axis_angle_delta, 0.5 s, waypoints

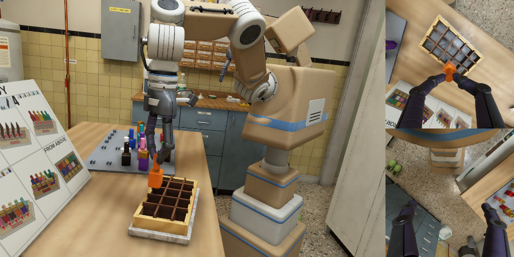R 279 50 1140, 0 0 -100, 0 100 0, 126, tips 0 -74 146, 0 74 147. L -27 736 1008, 1 0 -100, -98 21 -1, 10, tips 0 12 146, 0 -14 146. Base. Camera -418 1071 1223, 64 -72 -27, -73 -68 10

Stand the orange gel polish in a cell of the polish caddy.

right position: 0.0 0.0 0.0
left position: -1.1 1.3 -1.4; rotation: 0.10 0.19 0.98 3.1; gripper: 0.0; thumb: 0.0 -0.7 -0.3; index: 0.0 1.1 -0.4
base: 0.0 0.0 0.0
